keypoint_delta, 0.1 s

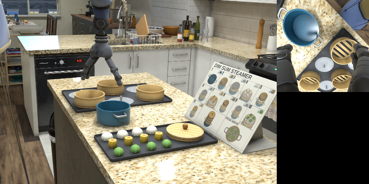R -162 408 1528, 1 100 -1, -86 1 51, 152, tips 0 -100 172, 15 99 174, -15 99 174. Base. Camera 583, 1 29 96, 100 -3 0

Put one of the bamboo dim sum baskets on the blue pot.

R474511542499501501499500501t500500500i500500500m500500500 B500500500
